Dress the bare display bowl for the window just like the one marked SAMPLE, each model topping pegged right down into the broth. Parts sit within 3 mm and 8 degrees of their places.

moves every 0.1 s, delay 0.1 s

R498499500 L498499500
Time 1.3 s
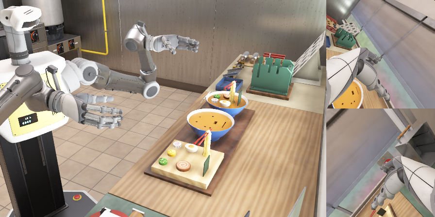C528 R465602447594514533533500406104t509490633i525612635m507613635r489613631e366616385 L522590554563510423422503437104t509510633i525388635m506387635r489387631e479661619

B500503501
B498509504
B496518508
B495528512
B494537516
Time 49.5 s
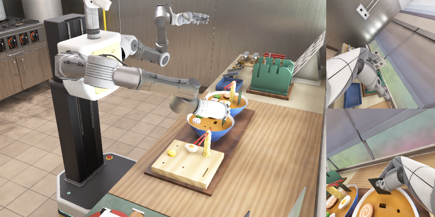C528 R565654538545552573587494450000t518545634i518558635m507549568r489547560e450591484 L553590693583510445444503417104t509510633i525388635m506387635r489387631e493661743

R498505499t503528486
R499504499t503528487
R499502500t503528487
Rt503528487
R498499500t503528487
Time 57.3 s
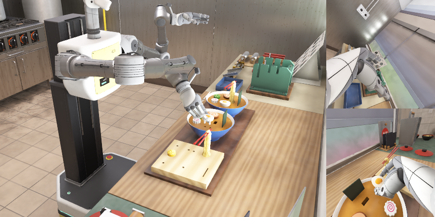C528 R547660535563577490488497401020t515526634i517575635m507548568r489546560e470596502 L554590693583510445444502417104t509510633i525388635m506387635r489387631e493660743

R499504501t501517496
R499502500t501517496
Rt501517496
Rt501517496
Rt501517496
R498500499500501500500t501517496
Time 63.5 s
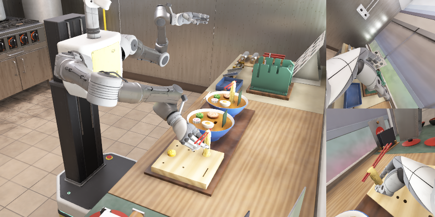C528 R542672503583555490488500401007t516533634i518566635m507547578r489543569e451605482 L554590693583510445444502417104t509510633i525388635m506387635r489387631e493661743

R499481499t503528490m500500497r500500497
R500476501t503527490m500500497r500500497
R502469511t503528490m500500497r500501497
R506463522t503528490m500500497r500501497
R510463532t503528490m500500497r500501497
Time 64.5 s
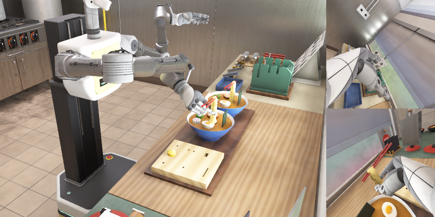C528 R550646527583555490488500401007t516533634i517565635m507548569r489545561e463590496 L554590694583510445445502417104t509510633i525388635m506387635r489387631e493661743

R512508538500500500500t503528490e529496537
R507512526t503528490e521502528
R504513516t503528489
R501511508t503528489
R500507503t503528489
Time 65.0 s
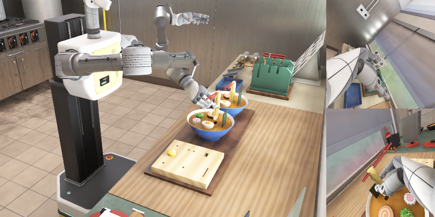C528 R557650545583555489487500401008t516533634i517565635m507548567r488547560e476591511 L554590694583510445445502417104t509510633i525388635m506387635r489387631e493660743

R499505501t503528490
Rt503528490
Rt503528490
Rt503528490
Rt503528489
Rt503528489
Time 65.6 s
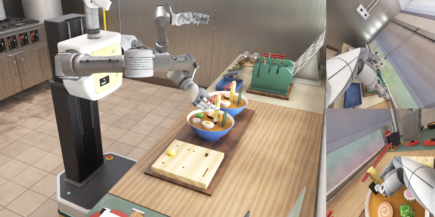C528 R557653546583555490488500401008t516533634i517565635m507548567r488547560e477593512 L554590693583510445444502417104t509510633i525388635m506387635r489387631e493660743

R498501499500501500500t503528489e502498504
R498503499501503500500t503528489e504496508
R499504499t503528490e504498507
R499505499t503528490e503498506
R498504499t503528490
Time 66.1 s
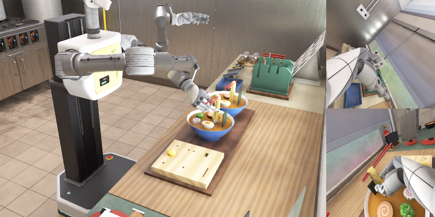C528 R557655545582555488485501401007t516533634i517565635m507548567r488547560e478592514 L554590694583510445444502417104t509510633i525388635m506387635r489387631e493660743

R498503500t503528489
Rt503528489
Rt503528489
Rt503528489
Rt503528490
Rt503528490
R499502499t503528490
R499504500t503528489
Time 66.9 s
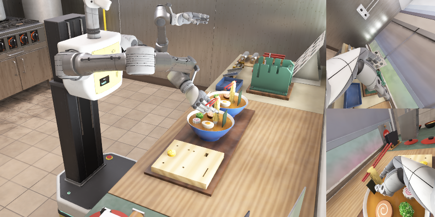C528 R557656546582556488485501401007t516533634i517565635m507548567r488547560e479592515 L554590693583510445444502417104t509510633i525388635m506387635r489387631e493660743

R499505500t503528489
R499505499t503528489
R498504499t503528489
R498503500t502521493i504480493
Rt500507498i501493498
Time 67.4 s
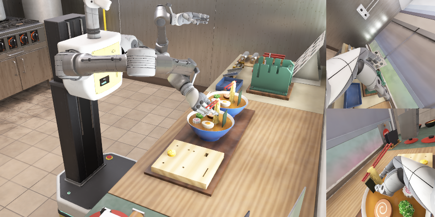C528 R557659545582556488485501401007t516533634i517565635m507548567r488547560e479593515 L554590693583510445444502417104t509510633i525388635m506387635r489387631e493660743

R499500499t500499500i499500500
R499500499i499500499
Rt500499500
Ri500500499
R498498500t500498500i500502500
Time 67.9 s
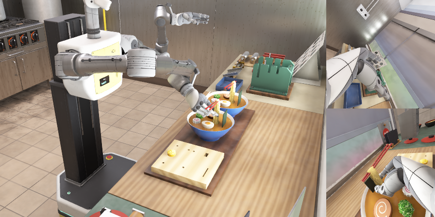C528 R557660545582556488485501401011t515531634i517568635m507548567r488547560e479594515 L554590693583510445444502417104t509510633i525388635m506387635r489387631e493660743

R493497500t499494500i499507500m500499503r500499503
R488494501t499497500i499504500m500499505r500498505
R482490501t499496500i499505500m500499506r501497507e496489498
R475487500t499495500i500506500m500501505r501498506e494478501
R467481500t499492500i500509500m500500505r500499505e491473500
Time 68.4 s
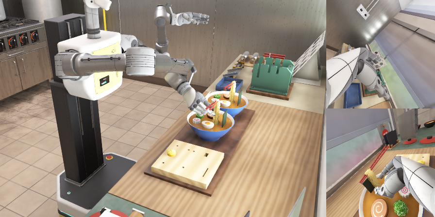C528 R553658546582556488485501401018t515526634i516574635m507547572r489544565e478591514 L554590693583510445444502417104t509510633i525388635m506387635r489387631e493660743

R462476500t498490500i500510500m500501504r500500503e487468498
R459475498t498490500i500511500m500499505r500500502e485465499
R459474497t498490500i500511500e482462500
R462475497t498490499i500511500e482463504
R466477497t498489499i500511500e482465506
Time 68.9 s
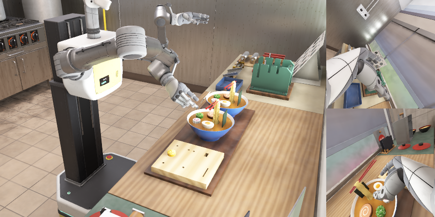C528 R533646545583555489486501401040t512512634i516590635m507547580r489543571e470573513 L553590693583510445444503417104t509510633i525388635m506387635r489387631e493661743

R473482498t498489500i500510500e485470508
R481488499t498489500i500510500e490480506
R488493499t498490500i500510500
R493495499t499492499i500508499
hold
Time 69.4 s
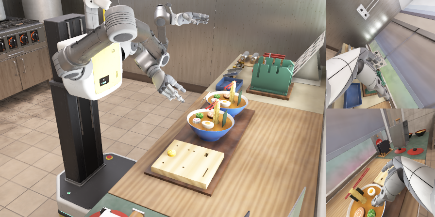C528 R520638545582555488485501401067t509494634i516608635m507547580r489543571e463560515 L553590694583510445444502417104t509510633i525388635m506387635r489387631e493661743

hold
R498499500
hold
hold
hold
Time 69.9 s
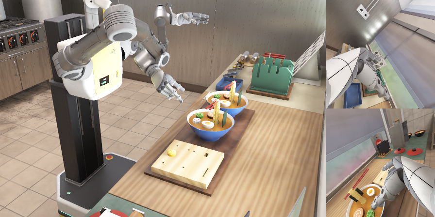C528 R520637545582556488485501401073t509490633i516612634m507547580r489543571e462559515 L554590693583510445444502417104t509510633i525388635m506387635r489387631e493661743

hold
hold
hold
hold
hold
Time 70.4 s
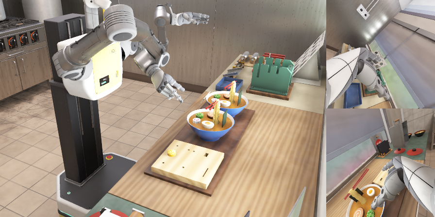C528 R520637545582556488485501401073t509490633i516612634m507547580r489543571e462559515 L554590693583510445444502417104t509510633i525388635m506387635r489387631e493660743

done
